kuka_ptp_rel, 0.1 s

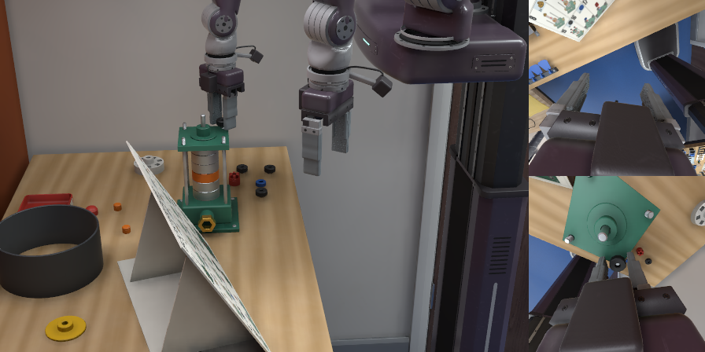R joints -15 42 36 85 1 16 -25, 428 -91 217, 0 0 -100, 63 -78 0, 37. L joints 35 14 36 123 -2 7 -68, 266 335 318, 0 0 -100, -57 -82 0, 94. Torso joints 934. Base. Camera 458 1505 855, -7 -90 -44, -100 8 -1

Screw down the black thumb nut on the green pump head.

R: PTP_REL {A1 0.02, A2 -0.09, A3 0.09, A4 -0.01, A5 0.03, A6 0.07, A7 -11.84}
